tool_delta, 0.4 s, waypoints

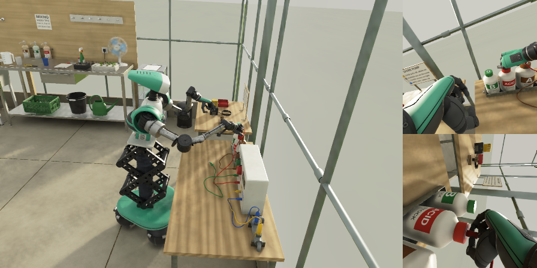R 351 929 1831, 78 63 0, 2 -2 100, 0, tips 12 38 103, 18 60 107, 6 46 61, -10 43 55, -22 42 51. L 103 836 2009, 27 93 -26, -94 20 -27, 14, tips 18 -26 106, 17 -67 108, 7 -43 74, -10 -40 66, -22 -39 59. Base. Camera 1111, 2 45 89, 100 -5 0

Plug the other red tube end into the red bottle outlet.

R503499505502503499499t510527480i507470476m500499501r500500500l500500500 L501497503500500500500t500500500i500500500m500500500r500500500l500500500
